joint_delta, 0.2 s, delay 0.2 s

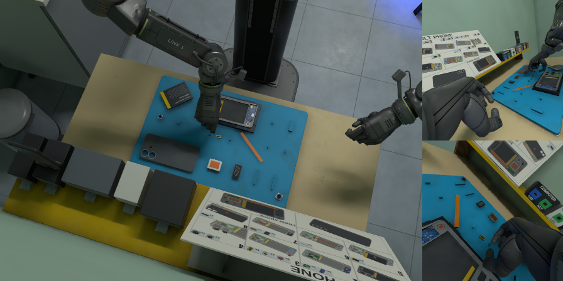R joints 104 22 -125 118 45 -61 108, 473 -24 49, 0 2 -100, 99 13 0, 5, tips 15 27 91, 15 52 92, 5 36 62, -8 34 55, -18 33 50. L joints 97 95 -108 112 135 -40 -31, 433 324 144, -1 -50 -86, -86 44 -25, 5, tips 14 -27 91, 15 -52 91, 5 -37 62, -9 -34 55, -18 -33 50. Torso joints 767. Base. Camera 855 113 1068, -30 -12 -95, -28 96 -3

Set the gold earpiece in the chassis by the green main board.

R461451492400495545459501t500500500i500500500m500500499r500500500l500500500 L500501501502499500502499t500500499i500500500m500500500r500500500l500500500 B500500500
